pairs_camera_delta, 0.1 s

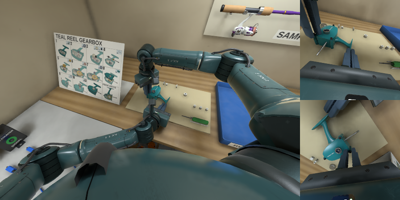R -13 -43 603, 0 66 75, -78 47 -41, 12. L 69 30 572, 43 -40 81, 89 34 -30, 2. Base. Head -20 49. Camera 478, 0 -66 -75

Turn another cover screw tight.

R: position x=-1 y=+1 z=+3 rotation rx=+0.0 ry=-8.0 rz=-8.9 grip=-10 | L: position x=+0 y=+0 z=+0 grip=+1 | base forward=+0 left=+0 turn_left=+0.0
